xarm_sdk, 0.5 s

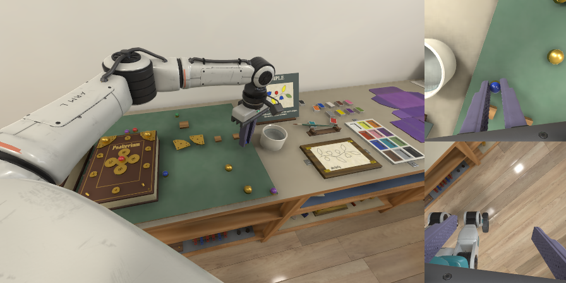R 311 -309 295, 0 0 -100, -17 -98 0, 128. L 571 119 48, 1 0 -100, -92 38 -1, 18. Base. Head 27 46. Camera 142 37 482, 62 32 -72, 46 -89 0
right.set_servo_cartesian([310.9, -309.2, 294.8, -179.8, 0.0, -10.0])
right.set_gripper_position(850)
left.set_servo_cartesian([571.0, 118.9, 48.3, -179.3, 0.4, -112.4])
left.set_gripper_position(120)
base.move(0.0, 0.0, 0.0)
head.move(27.1, 46.0)

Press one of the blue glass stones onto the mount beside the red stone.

right.set_servo_cartesian([310.9, -309.1, 294.9, -179.8, 0.0, -10.0])
left.set_servo_cartesian([492.1, 223.1, 117.0, -180.2, 0.3, -116.5])
left.set_gripper_position(2)
